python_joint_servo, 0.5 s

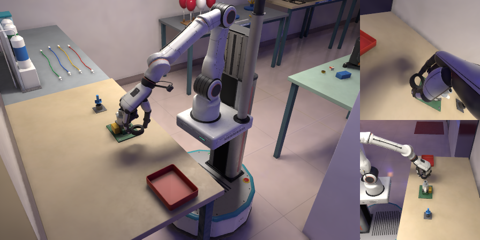R joints -2 -18 132 -20 35 8, 512 19 87, -1 0 -100, 99 -12 -1, 33, tips 22 29 176, 21 104 178, 9 64 89, -15 61 80, -31 60 72. Torso joints 404. Base. Camera 1058 938 866, -54 -62 -57, -76 65 1
arm.servo_j([-0.041, -0.310, 2.305, -0.346, 0.608, 0.145])
arm.gripper.move(0.033)
arm.move_thumb(0.022, 0.029, 0.176)
arm.move_index(0.021, 0.104, 0.178)
arm.move_middle(0.009, 0.064, 0.089)
arm.move_ring(-0.015, 0.061, 0.080)
arm.move_little(-0.031, 0.060, 0.072)
torso.move(0.404)
base.move(0.000, 0.000, 0.000)

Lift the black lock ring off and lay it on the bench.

arm.servo_j([-0.238, -0.243, 2.313, -0.857, 0.757, 0.928])
arm.gripper.move(0.018)
arm.move_thumb(0.023, 0.041, 0.175)
arm.move_index(0.023, 0.091, 0.176)
arm.move_ring(-0.014, 0.061, 0.079)
